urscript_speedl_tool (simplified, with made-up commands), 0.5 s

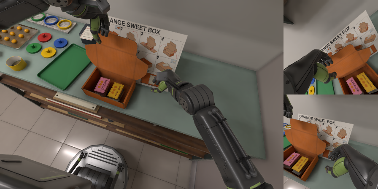R 82 453 280, -48 86 17, 30 -2 95, 25, tips 15 27 124, 21 67 125, 4 67 125, -12 68 122, -28 70 109. L -128 350 424, 0 100 -3, -34 -3 -94, 30, tips 15 -24 124, 21 -68 125, 4 -70 125, -12 -71 122, -28 -72 109. Base. Camera 1510, 6 89 46, 100 -6 0

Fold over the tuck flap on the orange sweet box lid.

right: speedl(in_tool([-0.001, 0.001, 0.000, 0.00, 0.00, 0.00]), a=5)
right: rq_move(186)
right: set_thumb([0.000, 0.000, 0.000])
right: set_index([0.000, 0.000, 0.000])
right: set_middle([0.000, 0.000, 0.000])
right: set_ring([0.000, 0.000, 0.000])
right: set_little([0.000, 0.000, 0.000])
left: speedl(in_tool([-0.008, -0.123, 0.002, -0.04, 0.00, 0.00]), a=5)
left: rq_move(172)
left: set_thumb([0.000, 0.000, -0.001])
left: set_index([0.000, -0.002, -0.001])
left: set_middle([0.000, 0.001, 0.001])
left: set_ring([0.000, 0.000, 0.000])
left: set_little([0.000, 0.000, 0.000])
set_base([0.000, 0.000, 0.000])
